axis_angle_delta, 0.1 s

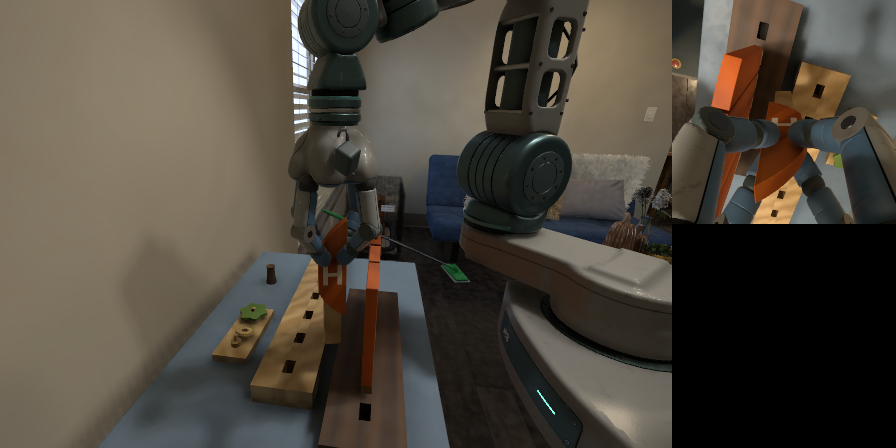R 414 -18 227, 0 -1 -100, 85 -53 1, 18, tips 0 -18 155, 18 0 156, 0 19 156, -18 0 156. Base. Camera 374 371 405, 9 -94 -34, -100 -10 1

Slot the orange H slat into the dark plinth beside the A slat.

position: -0.2 1.7 0.0; rotation: 0.02 0.00 1.00 10.0; gripper: 0.3; thumb: 0.0 2.0 -1.2; index: -3.2 0.0 -2.2; middle: -0.1 -3.2 -2.2; ring: 3.4 -0.1 -2.5
base: 0.0 0.0 0.0
